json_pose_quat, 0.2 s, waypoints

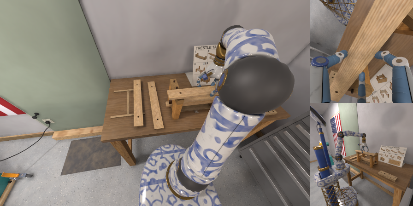R 416 -206 224, 0 -1 -100, 100 0 0, 71, tips 0 -45 147, 36 23 146, -36 23 146. Base. Camera 16 140 642, 63 -9 -77, -14 -99 0
{"arm": {"position": [0.416, -0.206, 0.224], "rotation": [0.002, 0.708, 0.706, -0.005], "gripper": 0.071, "thumb": [0.000, -0.045, 0.147], "index": [0.036, 0.023, 0.146], "middle": [-0.036, 0.023, 0.146]}, "base": [0.000, 0.000, 0.000]}

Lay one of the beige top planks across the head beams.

{"arm": {"position": [0.416, -0.205, 0.223], "gripper": 0.056, "thumb": [0.000, -0.025, 0.142], "index": [0.032, 0.010, 0.144], "middle": [-0.031, 0.009, 0.144]}, "base": [0.000, 0.001, 0.000]}
